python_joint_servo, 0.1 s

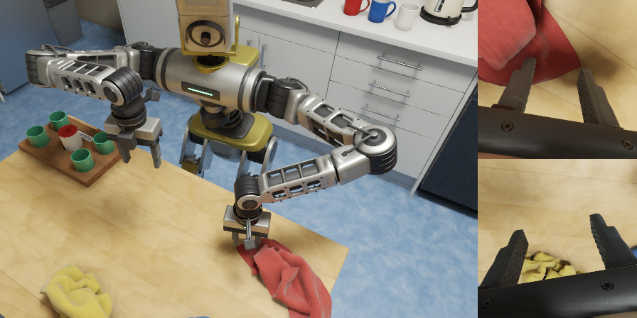R joints 113 18 -83 96 -66 102 -110, 374 -21 1061, 0 0 -100, -20 98 0, 66. L joints 111 60 -125 125 -91 71 -106, 353 244 836, 0 1 -100, 21 -98 -1, 45. Torso joints 337. Base. Camera 832 422 1691, -64 -27 -72, -40 92 1
right.servo_j([1.969, 0.313, -1.444, 1.672, -1.158, 1.773, -1.917])
right.gripper.move(0.066)
left.servo_j([1.944, 1.051, -2.178, 2.178, -1.580, 1.243, -1.858])
left.gripper.move(0.045)
torso.move(0.337)
base.move(0.000, 0.000, 0.000)

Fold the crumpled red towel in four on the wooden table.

left.servo_j([1.903, 1.039, -2.189, 2.168, -1.619, 1.209, -1.844])
